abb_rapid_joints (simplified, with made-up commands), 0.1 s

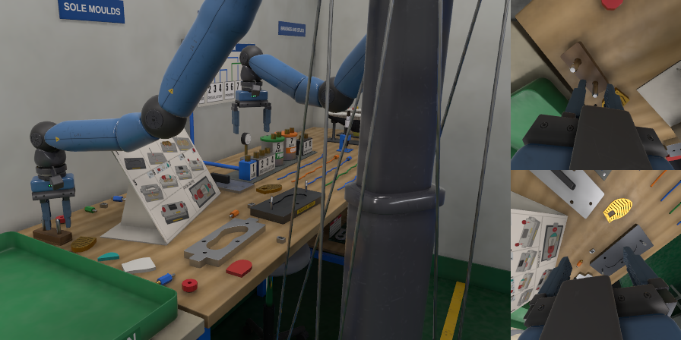R joints -30 34 80 0 -113 30, 548 51 233, 0 0 -100, 0 -100 0, 94. L joints 55 27 59 0 -85 -54, 375 631 51, 0 0 -100, 1 -100 0, 35. Torso joints 831. Base. Camera -754 507 477, 91 -33 -27, -34 -94 1
T_ROB_R: MoveAbsJ [-29.7,33.8,79.7,0.0,-113.5,29.6], v10, fine, tool0;
T_ROB_R: g_MoveTo 94.0;
T_ROB_L: MoveAbsJ [54.7,26.8,58.6,0.1,-85.3,-54.0], v10, fine, tool0;
T_ROB_L: g_MoveTo 35.1;
Set_torso [830.8];
Set_base [0.0,0.0,0.0];

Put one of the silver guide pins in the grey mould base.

T_ROB_L: MoveAbsJ [54.6,26.9,58.3,0.1,-85.2,-54.0], v20, fine, tool0;
T_ROB_L: g_MoveTo 0.1;
Set_base [0.0,-0.1,0.0];
